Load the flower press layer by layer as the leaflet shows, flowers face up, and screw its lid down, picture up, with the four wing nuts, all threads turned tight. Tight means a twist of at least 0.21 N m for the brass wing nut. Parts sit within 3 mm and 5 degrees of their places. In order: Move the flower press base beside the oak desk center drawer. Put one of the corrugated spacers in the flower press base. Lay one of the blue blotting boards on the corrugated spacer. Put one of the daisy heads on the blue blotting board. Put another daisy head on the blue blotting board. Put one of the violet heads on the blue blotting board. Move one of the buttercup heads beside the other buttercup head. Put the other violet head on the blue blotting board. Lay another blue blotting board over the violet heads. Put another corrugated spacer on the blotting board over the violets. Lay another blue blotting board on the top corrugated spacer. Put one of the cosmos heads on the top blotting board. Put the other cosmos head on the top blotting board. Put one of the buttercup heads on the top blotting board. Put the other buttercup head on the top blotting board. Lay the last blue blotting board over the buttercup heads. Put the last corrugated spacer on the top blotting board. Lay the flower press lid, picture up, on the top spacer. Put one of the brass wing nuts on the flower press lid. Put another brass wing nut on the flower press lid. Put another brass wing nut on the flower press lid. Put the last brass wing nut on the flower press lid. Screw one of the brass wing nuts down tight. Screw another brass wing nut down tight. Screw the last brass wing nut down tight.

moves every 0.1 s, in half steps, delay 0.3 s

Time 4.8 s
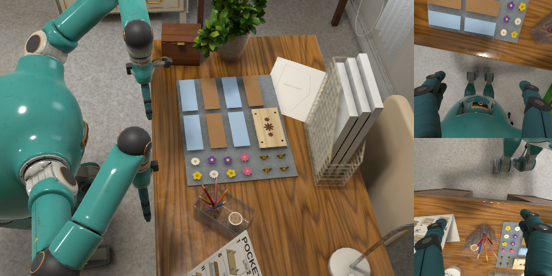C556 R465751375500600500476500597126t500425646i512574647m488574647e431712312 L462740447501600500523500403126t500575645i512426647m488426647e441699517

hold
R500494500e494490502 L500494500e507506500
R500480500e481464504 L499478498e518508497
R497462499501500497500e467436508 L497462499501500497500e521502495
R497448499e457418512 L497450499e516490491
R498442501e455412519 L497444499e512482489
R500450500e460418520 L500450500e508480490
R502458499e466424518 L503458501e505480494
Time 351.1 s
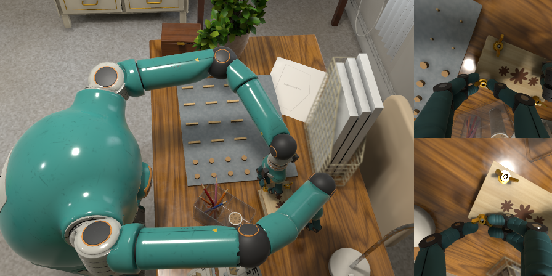C556 R581800377500600500444500583014t500484630i512515631m488515631e528720328 L559795402500600500537500407013t500516645i512486647m488485647e517722463

R499476503500450500500 L499472503500450500500
R498492504500410500500 L498492504500410500500m500500501
R498500504500394500500t500499500 L499502506500392500500e498486501
R495500503500390500500 L496500505500390500500t500499500
R494500502500388500500i500501500 L495498503502390499500
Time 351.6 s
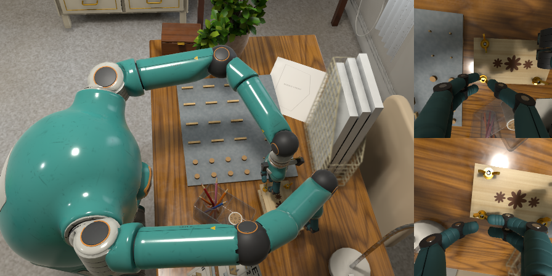C556 R581796377500600500454500589013t500484630i512515631m488515631e528716328 L559790402500600500526500403014t500517646i512486647m488485646e517721463

R494502502500390500500 L495500503502390499500
R496500501499390498500 L495502503500388500500
R494502499499390498500 L494500502500390500500
R493500497500390500500 L494500499501390502500e497480495
R495500496500388500500 L495500496501388502500
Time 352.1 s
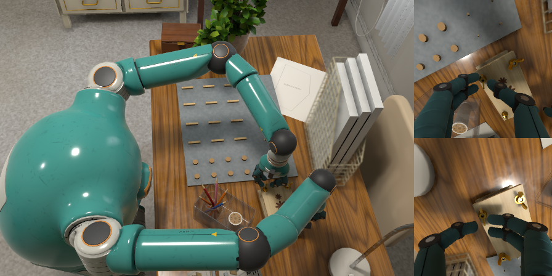C556 R580796378500600500400500507014t500484630i512515631m488515631e528719326 L558791403501600500596500472014t500516645i512486647m488485647e516717463

R497500495500390500500e500502493 L495500496502388499500
R497502495498390501500 L495500496502390499500
R498500497500390500500 L498500497500390500500
R498502494500390500500 L499500496500390500500
R500500493500390500500 L498500494500390500500
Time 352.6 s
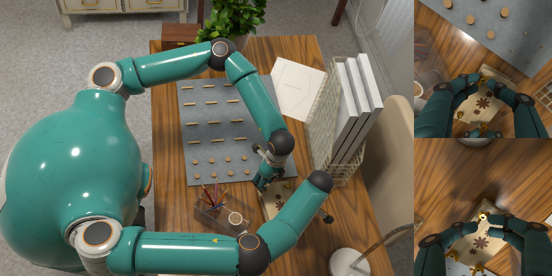C556 R578796377500600500435500424014t500484630i512515631m488515631e528721323 L556791403500600500580500561014t500516645i512486647m488485647e515713462

R501502494500396500500 L498502494502396499500
R501516497500434500500 L499516496500434500500
R502528499500484500500 L500530500500484500500
R499524503500542500500 L501526504500542500500
R499508506500588500500e500492507 L501508504498588501500
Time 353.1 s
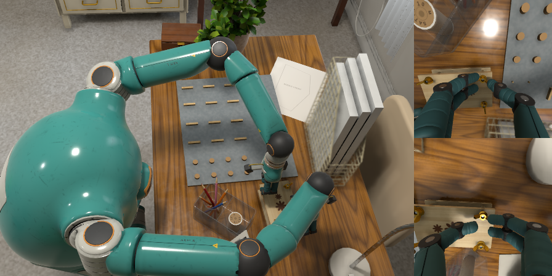C556 R578797375500600500535500406014t500484630i512515631m488515631e528724321 L556791401500600500485500599013t500516645i512486647m488485647e515710460

R500498507500610500500 L501500504498610501500
R502500506500614500500 L502502506500614500500
R502500506500614500500i500499500 L503502505500614500500e500510507
R503500505500612500500 L502500503498612501500
R503500505500612500500t500501499 L504500502498612501500m500501499
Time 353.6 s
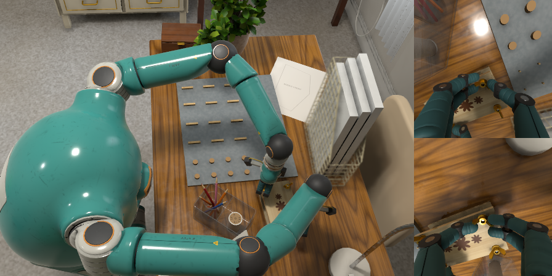C556 R578800376499600500476500403014t500484630i512516631m488515631e529724323 L556795402500600500544500590014t500516646i512486647m488485647e516714461

R505500504500612500500 L505500504500614500500
R505500504500612500500i500499499 L506500501500612500500
R504498502500614500500e499486513 L506500501500612500500
R506498501500614500500 L506502498498614501500
R507500500500612500500 L505500497498614501500
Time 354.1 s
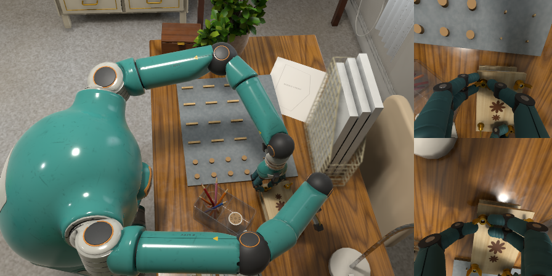C556 R579800378500600500404500472014t500484629i512515631m488515631e529723325 L557795403500600500600500507014t500516646i512486647m488485646e516718463

R505500497500612500500 L505500497497612499500
R505500497500612500500 L504500495499612498500e502504496
R505500497500612500500t500500501 L501500494500612500500
R502496496500604500500 L501498494500606500500
R501484497500560500500 L501484497498562501500m500500501
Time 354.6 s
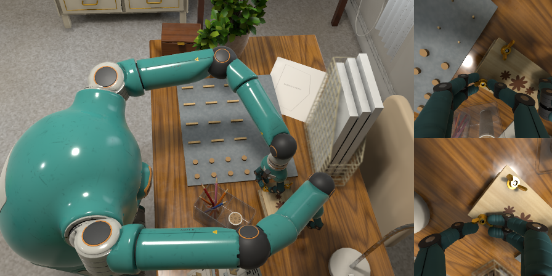C556 R581800377500600500428500569013t500484629i512515630m488515631e529721328 L559795403500600500556500417014t500516646i512486647m488485646e517722463

R500472500500506500500 L500468500500506500500
R498476501500452500500i500499500 L499472503500450500500t500500499
R497492502500410500500i500500501 L498490504500410500500
R498502504500392500500 L499502506500392500500t500501500
R496502505500390500500e501504497 L498502504502390499500t500500501e497482499
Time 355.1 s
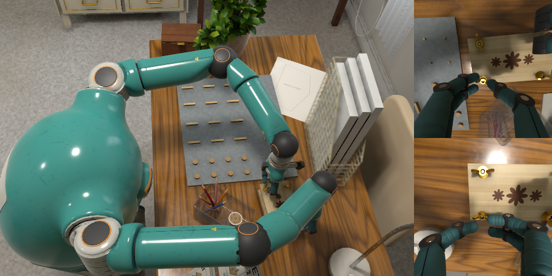C556 R581796377500600500470500596014t500484630i512515630m488515631e528717328 L559791402500600500509500400014t500516646i512486647m488485647e517721463

R494500502500390500500 L495500503503390501500
R494498502500390500500 L495498503500390500500
R494500499500388500500 L495500503500388500500
R494502499500388500500 L494500502502388499500
R495502496499390498500 L494500499503388501500
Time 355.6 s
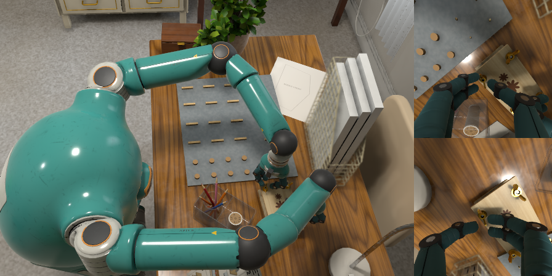C556 R580796378500600500404500528014t500484630i512515631m488515631e528719327 L558791403500600500588500452014t500516646i512486647m488485647e516717463

R494500499499390498500 L493500497500388500500
R496500498500390500500 L495500496500390500500e499482491
R497500495498388501500 L498500497500390500500
R497500492500390500500 L497500495502390499500
R498500494500390500500e498502489 L497500495502388499500
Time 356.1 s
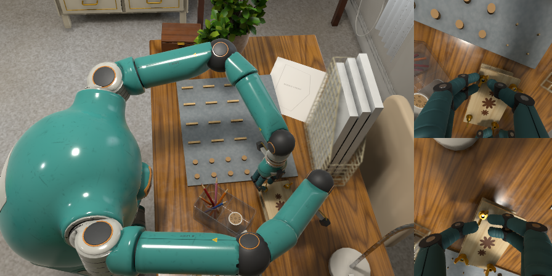C556 R578796377500600500427500432014t500484630i512515631m488515631e528721324 L556791403500600500586500552014t500516646i512486647m488485647e516715463

R501500494500390500500 L498500494500388500500
R502500496500396500500 L501500494500396500500
R501502497500434500500 L501500497500436500500
L502500499500478500500
L500500500
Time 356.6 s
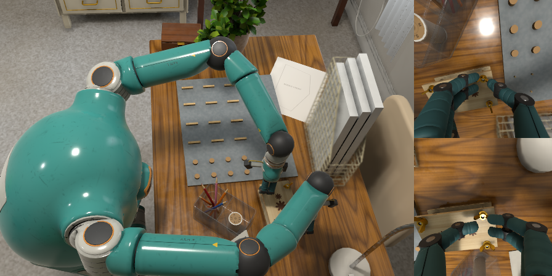C556 R578796376500600500521500402014t500484630i512515631m488515631e528723322 L556791402500600500500500600014t500516646i512486647m488485647e515710460

hold
L500500500500500500500
hold
R502508499 L500508500
R501524497 L500526500
R500528500500524500500 L499530503500526500500
R498516504500568500500 L501518504500570500500
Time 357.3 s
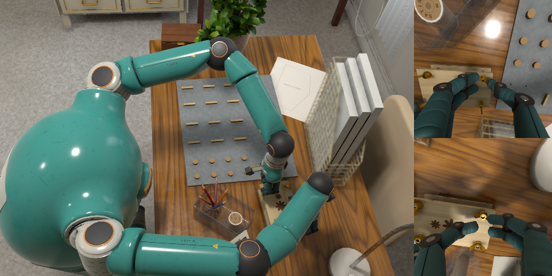C556 R578796376500600500539500408014t500484630i512515631m488515631e529724321 L556791401500600500481500598014t500516646i512486647m488485647e515709459

R499502506500600500500 L501502504498600501500
R500500507500612500500i500500499e500488510 L501500504498610501500m500500499e500510510
R502500506500612500500t500500499 L502500506500612500500t500500499
R502500506500614500500 L503500505500614500500
R503500505500614500500 L505500504498614501500
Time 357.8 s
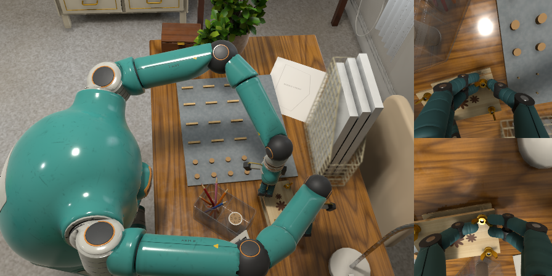C556 R578800376500600500507500400014t500484630i512515631m488515631e529726322 L556795402500600500515500599014t500516646i512486647m488485647e516714461

R505500504500612500500t500499500 L504500502498612501500
R505498504500612500500 L504500502500612500500
R506498501500612500500e499488513 L506500501500612500500
R506500501500612500500 L506500498498614501500
R507500500500614500500 L505500497497614499500t500499500
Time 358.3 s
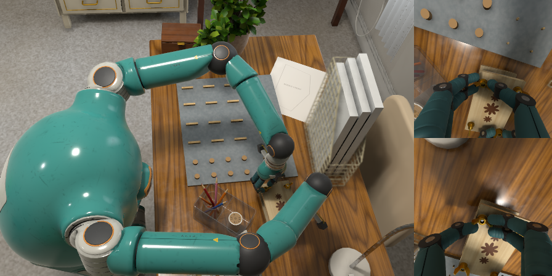C556 R579801377500600500412500453014t500484629i512515630m488515631e529724325 L557795403500600500596500527014t500516645i512486647m488485646e516717463

R506502498500612500500 L505500497497612499500
R505500497500612500500 L502500496500614500500e502506496
R504500495502614499500 L501500494500614500500t500499500m500500501
R504500495502614499500i500499500 L501500494500614500500
R502490496500584500500t500501500 L502492496500584500500
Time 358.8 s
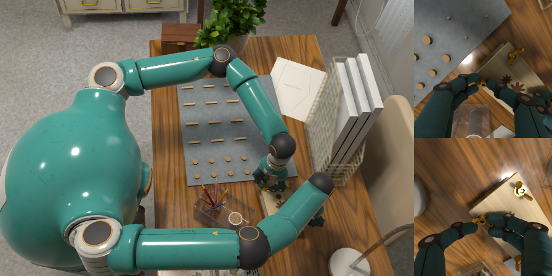C556 R580801377500600500415500553014t500483629i512515630m488515631e529722328 L559795403500600500572500431014t500517645i512486647m488485646e517721463

R500476500501534502500e497480502 L501474497500534500500
R498472501500478500500t500501501 L501468502500478500500
R498484504500428500500 L499482506500428500500m500501499
R498498504498398501500 L497498507500398500500e498486504
R497502502500390500500t500500499 L498502504500390500500
